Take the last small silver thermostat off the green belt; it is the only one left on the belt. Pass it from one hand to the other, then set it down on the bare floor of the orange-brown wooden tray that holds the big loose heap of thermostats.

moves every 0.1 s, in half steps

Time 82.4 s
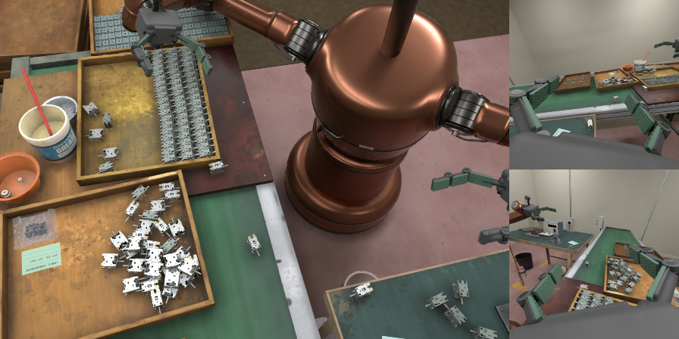C559 R468675418542510410417464457138e472712546 L601670331403507478482539590138e734709376

R500500500500500500460 L500500500500500500460
R503500499500500500460 L498500499501498503460
R504500498503502499460 L495500497503496507460
R508500496506504499460 L485504490510492514460
R510500492510506499460 L474508485516486523460
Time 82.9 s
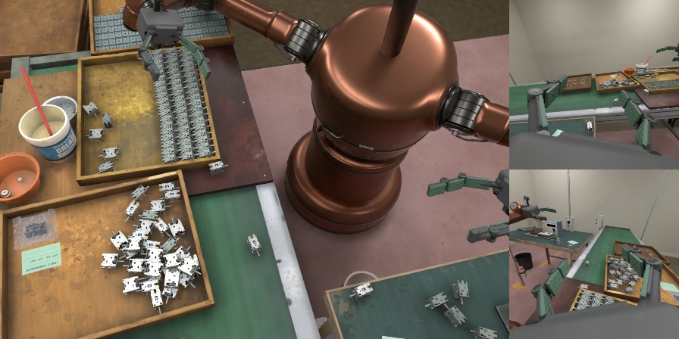C559 R469675417541512410417465457110e472712547 L599670329403503475478536591109e734709377

R514502490513508499460 L460516481522484529460
R515504488514510497460 L448522480527484532461
R516504487516510498500 L433532484532490531500
R516504487516510498500 L417542491535496531500
R513504487514508497500 L415544498533502522500
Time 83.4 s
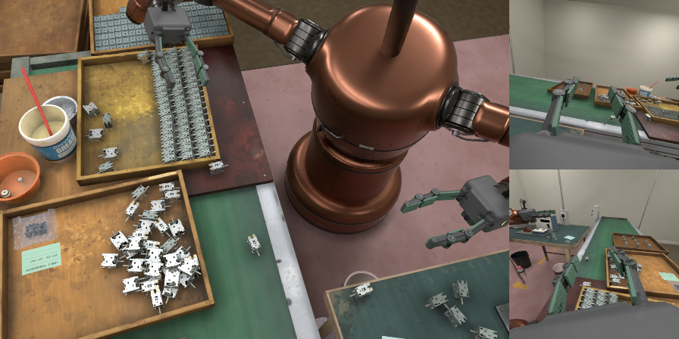C559 R472676415535521409413470460066e473707547 L586676326406489467466509593066e731704372

R512504489511508498500 L426540503524508511500
R508502491508506498500 L438534509517510504500e460488452
R507502493507504500500 L448532509513512499500e464498457
R507502493507504500500 L450534510511514498500e465504460
R507504493508504498500 L449534512510516492500e463518454
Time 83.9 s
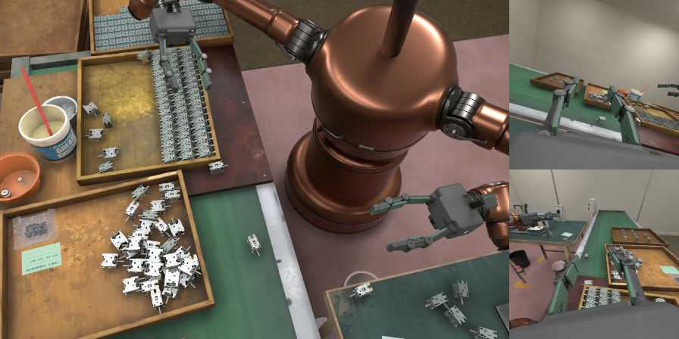C559 R473677413532526409411474462066e473704546 L573683328404489473473497596066e722703362

R510504492508504498500 L447536515508518488500e459524453
R510504492508504498500e498490496 L445538518507518486500e456526451
R509504489508504498500e499482494 L441540523507520483500e452524449
R511504488511506498500 L436544527506522477500e440522443
R511506483513506499500 L429552534504526472500e428522438
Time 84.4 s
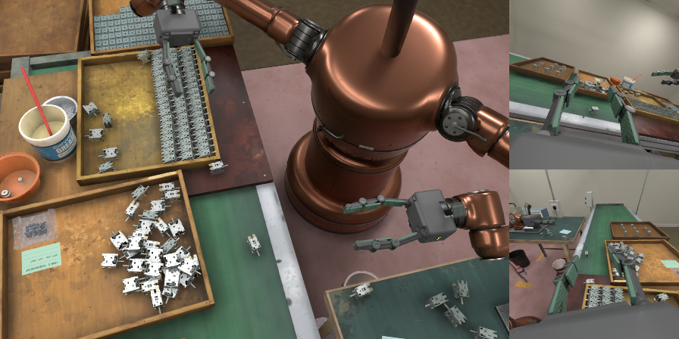C559 R475678410529532410410478463066e472700545 L561692332401502487486494599066e713708351

R513510480514506497500 L424556538502526465500e421510435
R513512480514506497500 L422560542501524460500e407498433
R514512478517506497500 L425560541498520456500
R516512477517506497500 L427560540498514453500
R516514472518506498500 L431558538496508452500
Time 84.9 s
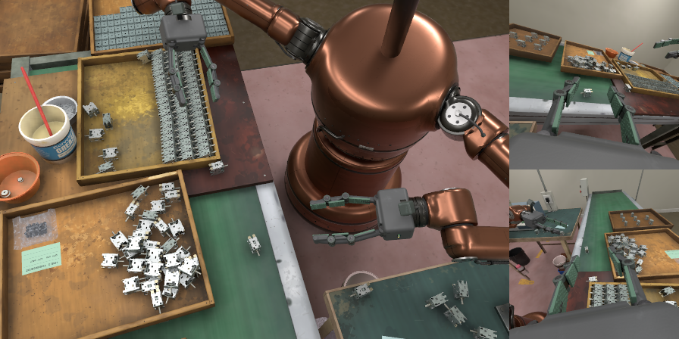C559 R478680406526542413408484465066e471695540 L545705340405531502500496600066e694708337

R514516471518506498500 L435556536496502452500
R514518468518504498500 L440554532496494452500
R515518467518504495500 L445552528498488453500
R514522464518502495500 L454544522498478456500
R513524463518500495500 L460538517501472460500
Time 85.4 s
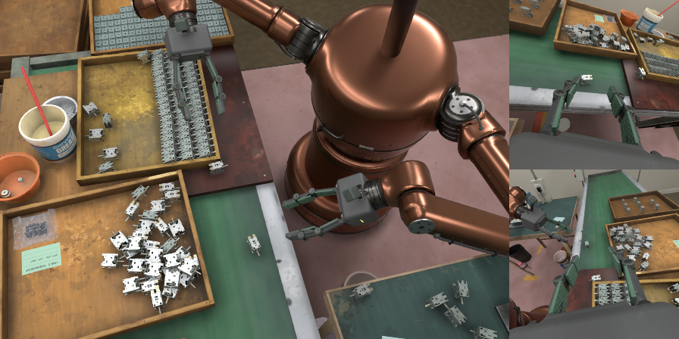C559 R481684399525553419406491466066e468688532 L532716347421561495493498600066e669700329

R512526460518500498500 L469532511502464465500
R513528458517498497500 L474528507503460471500
R512528460516496498500 L481522504503460478500
R510524463513494499500 L486516500502462482500
R507518471 L491512499502470487500
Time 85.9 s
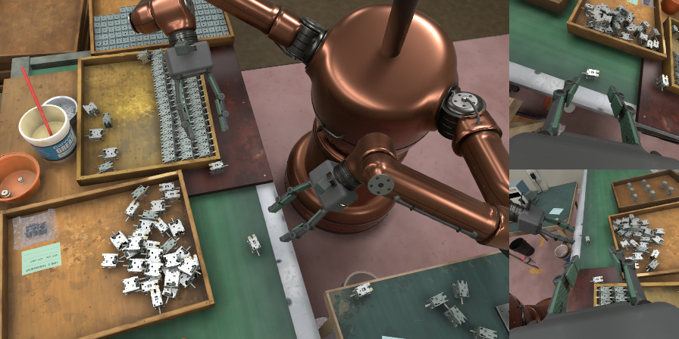C559 R483690390528561426407497463066e465683521 L527722347437574477466500594066e648690328

R505512482506496499500 L496508499501478491500
R502508489
L500500500
hold
hold
hold
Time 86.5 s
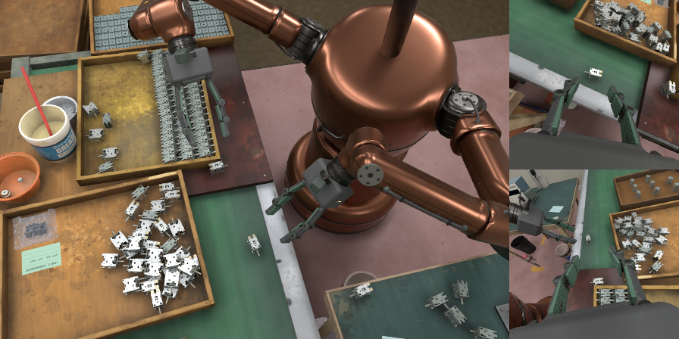C559 R484692388529562427408498461066e465681518 L527722347441576473459501591066e643688329

hold
hold
R501498503
hold
hold
R502498501
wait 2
L492510497500500500488
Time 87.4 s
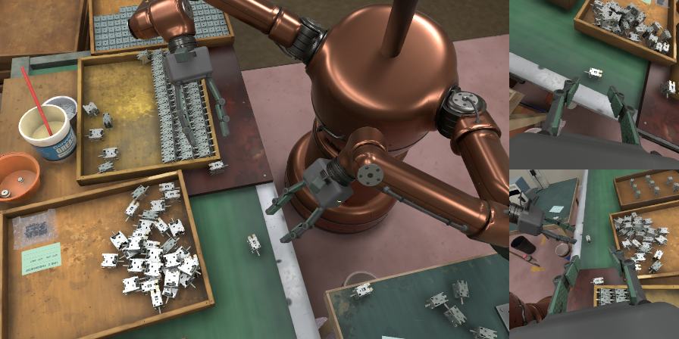C559 R484691388529562427408498461066e465681518 L527723347441576473459500591066e643688328

L483520493
L468538486
L458548479500498500500e469518499
L457550478
L462546484
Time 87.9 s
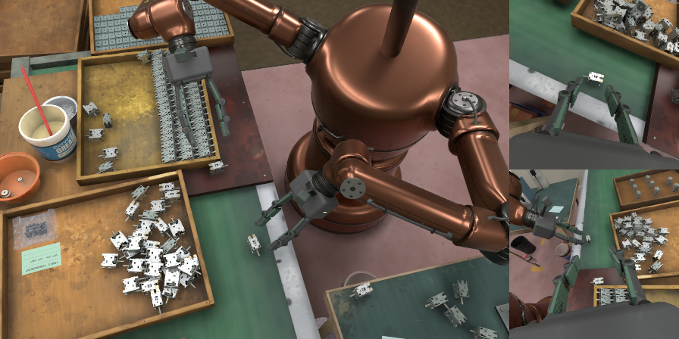C559 R484691388529562427408498461066e465681518 L520731344442577473459500591054e638691328

L472534488
L483524493
L492510494
hold
L500500500
L500500500500500500460
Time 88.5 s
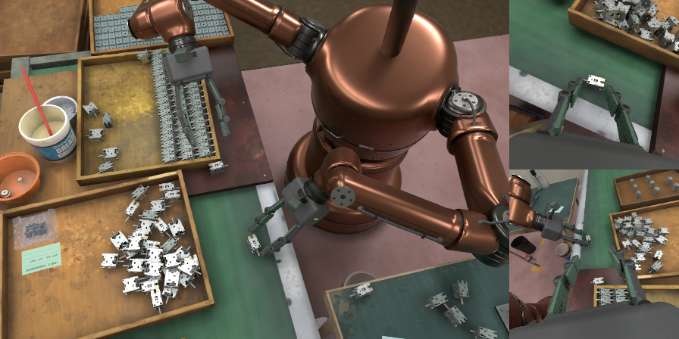C559 R484691388529562427408498461066e465681518 L517735342441576473459500591054e635694328

L500500500500500500460
L500498500500500500460
L502498501500500500460
L502498501500500500460
L502498501500500500464
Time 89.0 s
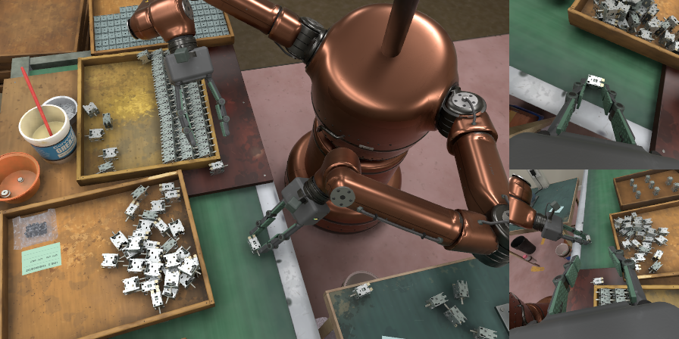C559 R484691388529562427408498461066e465681518 L517735342442577473458500591035e635694328

hold
hold
hold
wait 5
R502500497501498503500 L501486503
R501502491499492504500 L499472504500502500500
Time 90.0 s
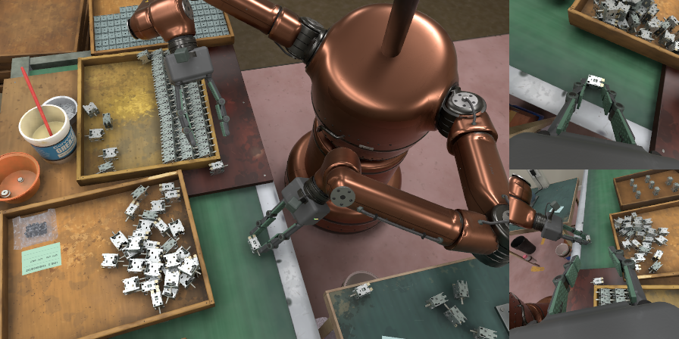C559 R484691388529562427408498461066e465681518 L517735343442577473458500591035e635694328

R502510479498486506500 L496458507500514500500
R501516469497478508500 L493454510500526500500
R501526460499474509500 L490458515502538501500
R500530457501472510500 L487462520502544501500
R500534457502470511500 L483466525501546503500
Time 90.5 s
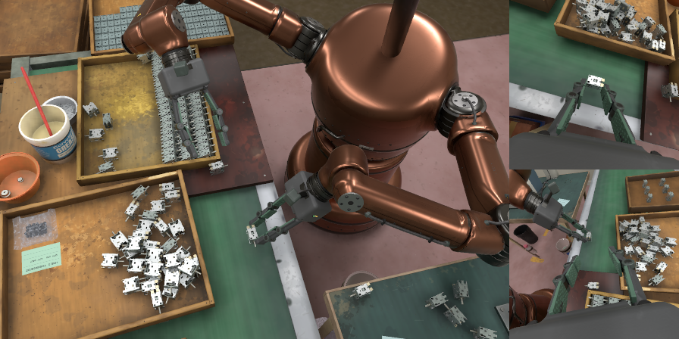C559 R484695382536564432415493448066e464679511 L515726345438577485476500597035e637693328

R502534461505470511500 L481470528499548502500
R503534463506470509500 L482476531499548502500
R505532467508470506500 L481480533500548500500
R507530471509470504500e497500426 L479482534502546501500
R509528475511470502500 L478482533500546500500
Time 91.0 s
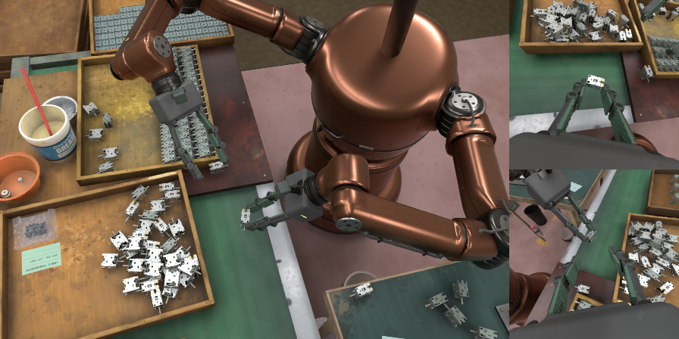C559 R484702374546569445429491430066e463676496 L511721351436577507511500599035e633698328

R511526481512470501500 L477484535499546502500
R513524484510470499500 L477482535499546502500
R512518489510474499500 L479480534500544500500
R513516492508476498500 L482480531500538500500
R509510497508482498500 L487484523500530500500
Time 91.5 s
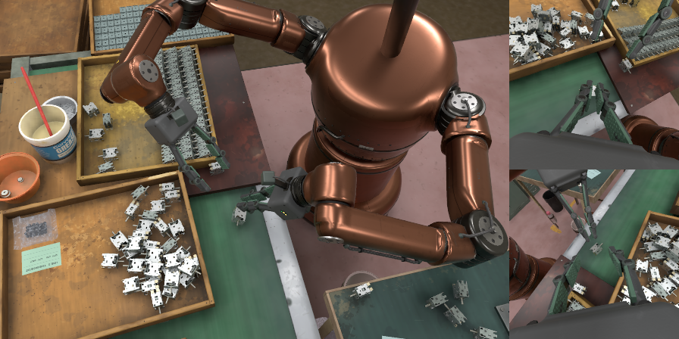C559 R486707371557573461445497416066e464677482 L506718358442577527542500591001e624701329

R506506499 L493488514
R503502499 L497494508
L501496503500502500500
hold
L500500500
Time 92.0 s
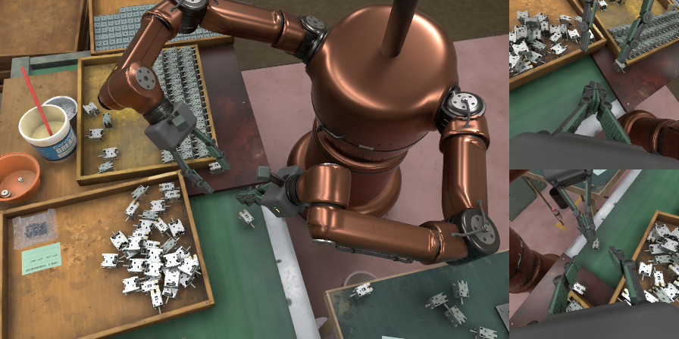C559 R487708371559573465449500414066e464677478 L505716360444577531549500587000e621701330

hold
L502498501500500500540
L504496501499496497540
L507496500501490496540
L512494503500480493540
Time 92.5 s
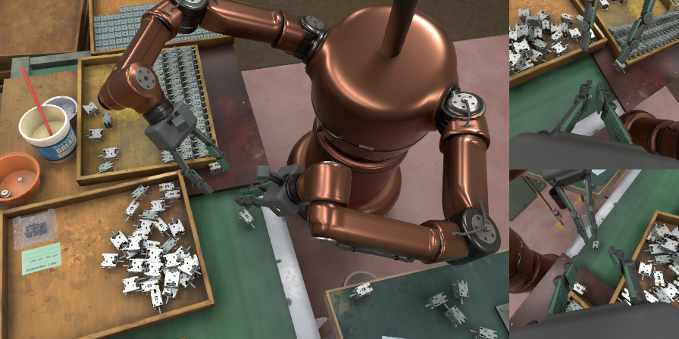C559 R487708371559573465449500414066e464677478 L506716360444578530546499589015e621701330

L518492505499470490540
L525492509499460490540
L532494514501454491537
L535500516503452495500
L537504520504452498500
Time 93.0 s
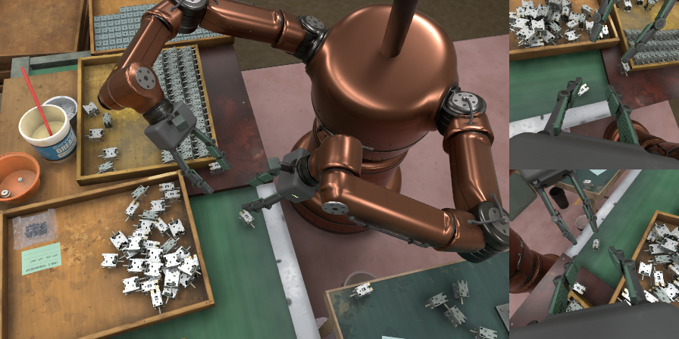C559 R487708371559573465449500414066e464677478 L511715362442581513518496598060e626693330

L537508520504452501500
L535510523504452501500
L532512521503452502500
L530516520503452502500
L525516517501452503500
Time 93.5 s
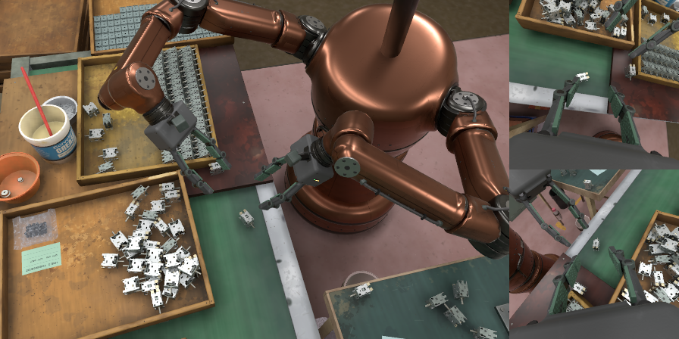C559 R487708371559573465449500414066e464677478 L518718367440580494483494598066e632687330

L521518512498452503500
L513516506493450503500
L508516503492452502500
L504512501492454502500
L501510498493460500500
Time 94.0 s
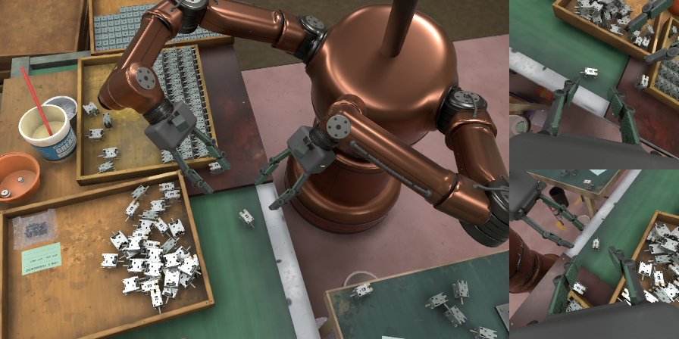C559 R487708371559573465449500414066e464677478 L520722368444577470450497587066e626679333

L499506497494468498500
L499504497494478498500
L501502498496486499500
L502500501
L502500501500498500500
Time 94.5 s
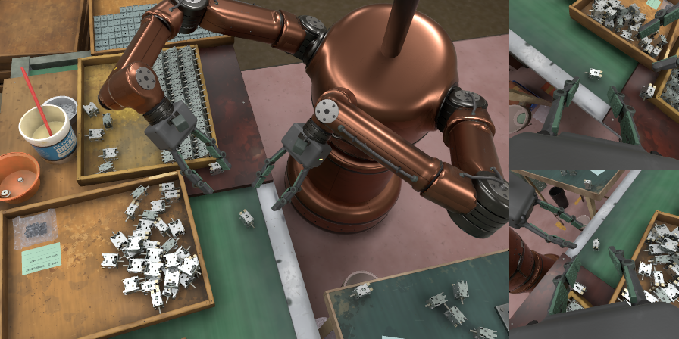C559 R487708371559573465449500414066e464677478 L520722367449577461439500579066e620676337

L500498500
hold
hold
L493510496500500500488
L485522490500498500500e494506498
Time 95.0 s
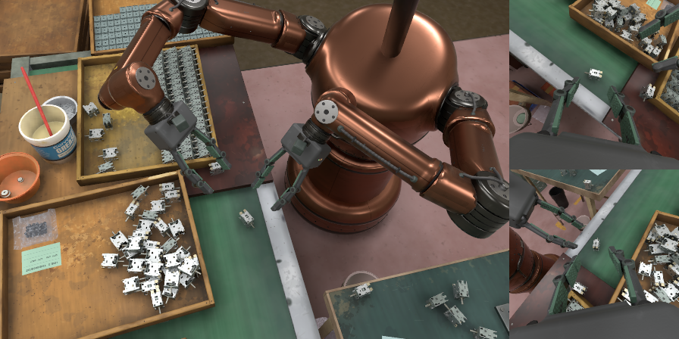C559 R487708371559573465449500414066e464677478 L520723367449577461439500579064e620676337

L473538479
L466548475500496500500
L465550474
L468546476
L476534482
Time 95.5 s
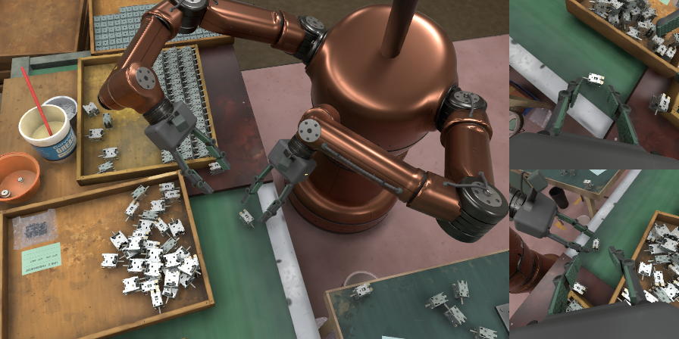C559 R487708371559573465449500414066e464677478 L513733362450577460437500578054e616681336

L486522488
L493512496
hold
hold
L500498500500500500460
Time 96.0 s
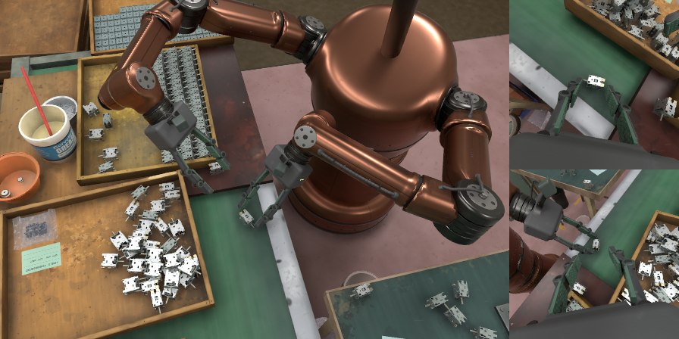C559 R487708371559573465449500414066e464677478 L511735361450577460437500578054e615683336

L500498500500500500460
L502498501500500500460
L502498501500500500460
L502498501500500500460
L500498500500500500464
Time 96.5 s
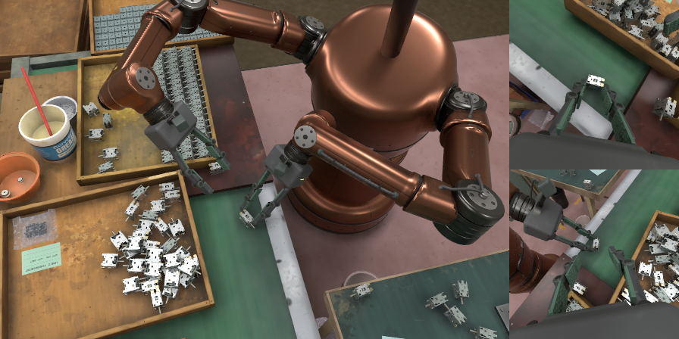C559 R487708371559573465449500414066e464677478 L511735361450577460437500578035e615683336

hold
hold
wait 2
L502488501
L502478501500504500500
L500472500499516502500
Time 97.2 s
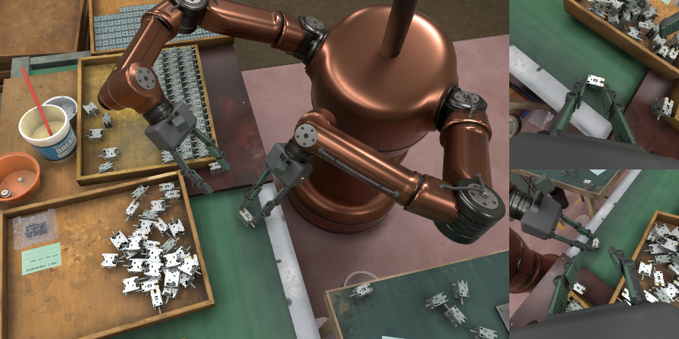C559 R487708371559573465449500414066e464677478 L511733361450577461438500579035e615682336

L499472502500528500500
L499474502500538500500
L497474501500544500500
L497474501500546500500
L497476501502546501500e545522482
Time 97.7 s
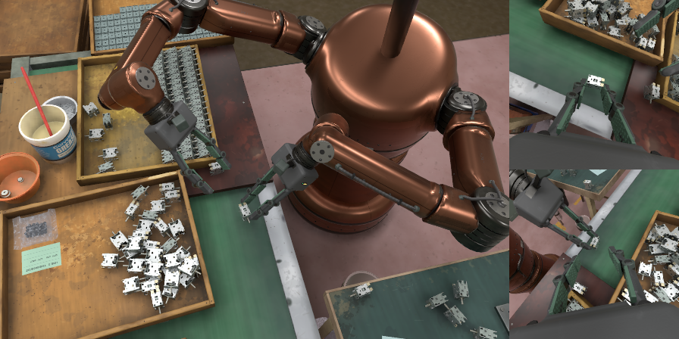C559 R487708371559573465449500414066e464677478 L511728361441577476463501593035e623684333

L494478501502546501500e542520484
L494478501501546503500
L493478500499546502500
L493478500499546502500
L491478499499546502500
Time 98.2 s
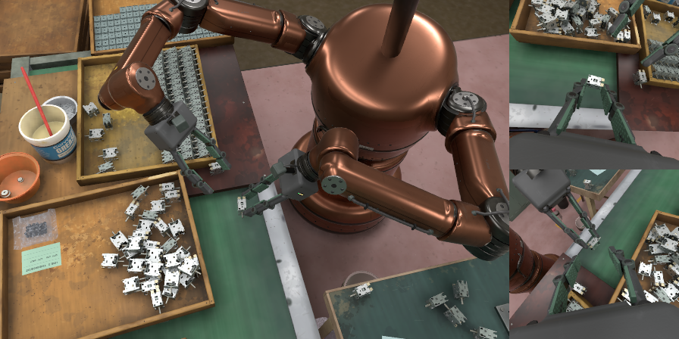C559 R487708371559573465449500414066e464677478 L509723361436577497496500600035e629689330

R502500501 L489480498501546503500
L487482498502546501500
L487482498500546500500
L486480500500546500500
L488480499499546502500
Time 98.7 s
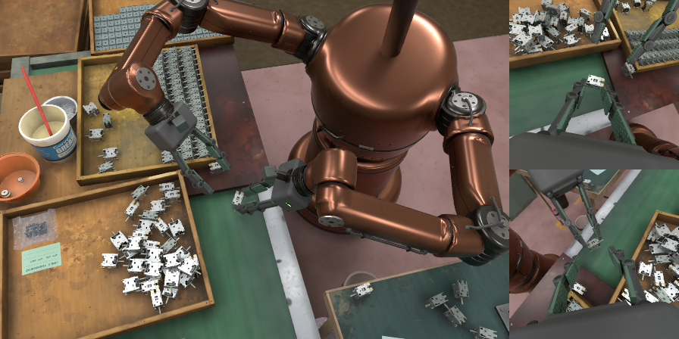C559 R487708371559573465449500414066e464677478 L506719360439577519529500596035e627696329

L488480499499542502500
L491482499499538502500
L494486498500528500500
L497488501500518500500
L499494502500510500500
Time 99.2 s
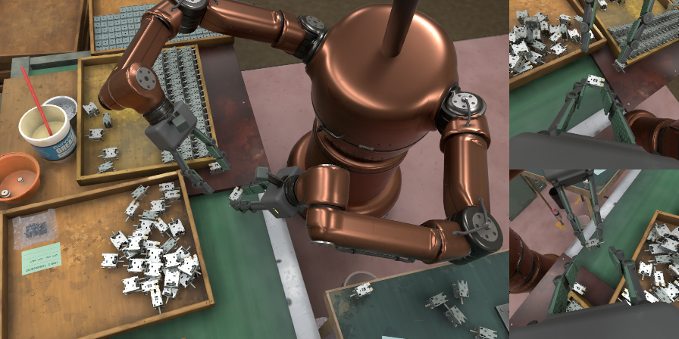C559 R487708371559573465449500414066e464677478 L505716360445577532550500587035e621699330

hold
hold
hold
R507506497500500500488
R513514494
R522528488
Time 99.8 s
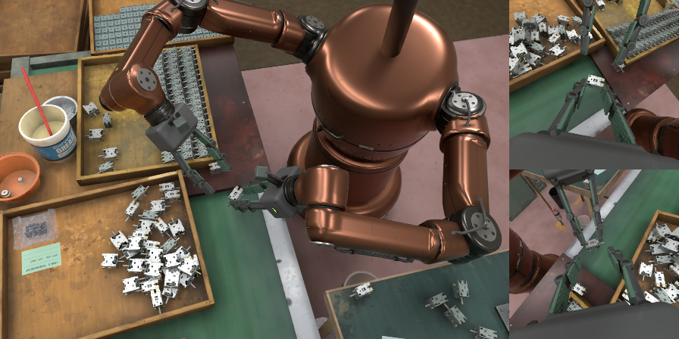C559 R488709370559573465449500414058e464677478 L505716360445577533551500586035e621699330

R530536484
R530536484
R529532486
R521522490
R514516493
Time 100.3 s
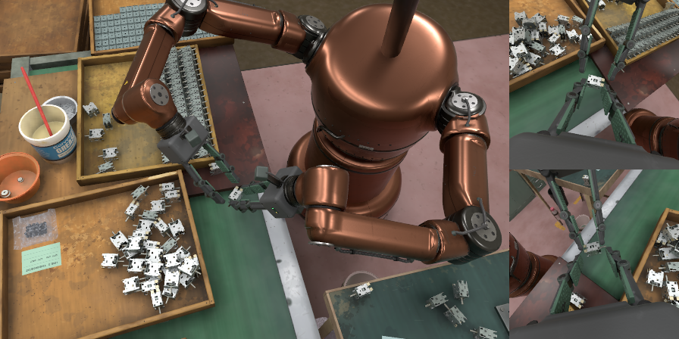C559 R493716367559573465449500414054e464678477 L505716360445577533551500586035e621699330

R508508496
hold
hold
R502498501500500500460
R502498501500500500460
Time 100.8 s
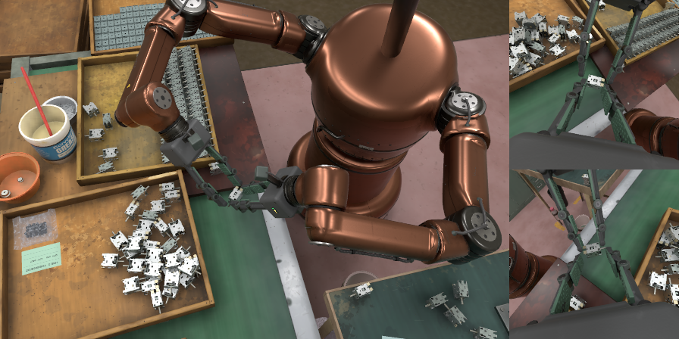C559 R494717366559573465449500414052e464678476 L505716360445577533551500586035e621699330

R502498501500500500460
R500498500500500500460
R500500500500500500463
hold
hold
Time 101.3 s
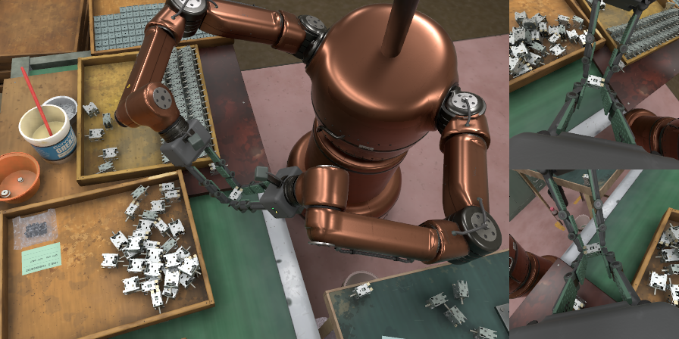C559 R494717366559573465449500414035e464678476 L505716360445577533551500586035e621699330

hold
L502498501500500500512
hold
hold
hold
